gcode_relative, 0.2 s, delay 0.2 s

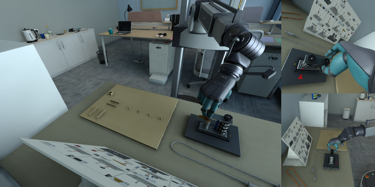R 722 142 110, 1 -5 -100, 91 -42 3, 33, tips 15 24 122, 24 71 123, 6 71 123, -9 32 78, -18 32 70. Base. Camera 1119 88 443, -70 -40 -59, -46 89 -6

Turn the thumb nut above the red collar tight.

G91 G1 X-0.7 Y0.2 Z-0.1 A1.1 B1.7 C15.9 S32.4
M100 (middle) 0.7 -1.0 0.2
